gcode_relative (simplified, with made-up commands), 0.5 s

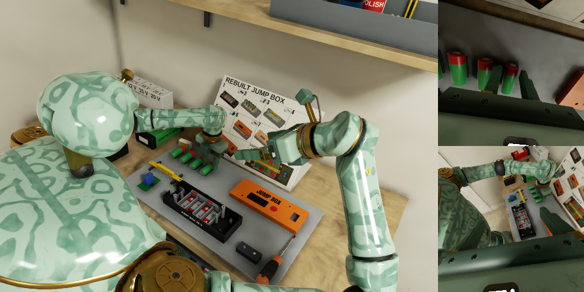R 417 -136 384, -5 84 -53, 100 0 -9, 110. L 585 162 37, 0 2 -100, 11 -99 -1, 35. Base. Camera -56 -440 804, 59 52 -61, 69 -72 5

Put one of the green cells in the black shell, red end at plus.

T2 G91 G1 X-0.4 Y-0.2 Z-0.8 A-0.3 B-0.4 C0.0 S14.9
